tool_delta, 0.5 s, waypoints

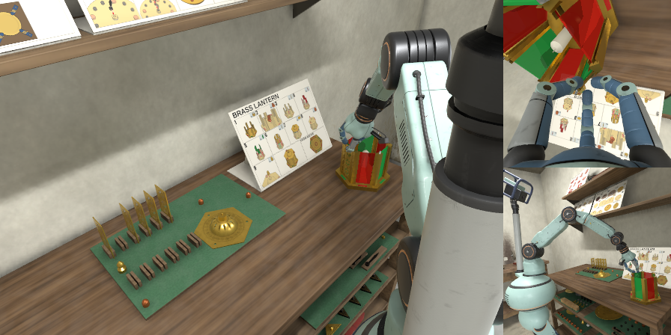R 305 629 1021, -9 90 42, -97 2 -24, 15, tips 0 -16 147, 13 8 146, -13 8 147. Base. Camera 1587, -3 57 82, 100 5 0

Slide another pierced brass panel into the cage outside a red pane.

R485503468499501499502t500498500i501500500m499500500 B500500500
